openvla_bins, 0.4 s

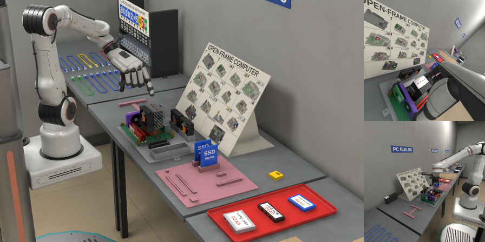R -193 -129 2404, 13 90 41, 82 14 -55, 99, tips 22 -16 175, 22 148 176, 9 62 106, -14 57 94, -31 56 85. Base. Camera 1888, 0 -91 -42

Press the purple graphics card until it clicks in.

145 143 143 97 57 123 185 128 128 128 128 128 128 128 128 128 128 128 128 128 128 128 128 128 128
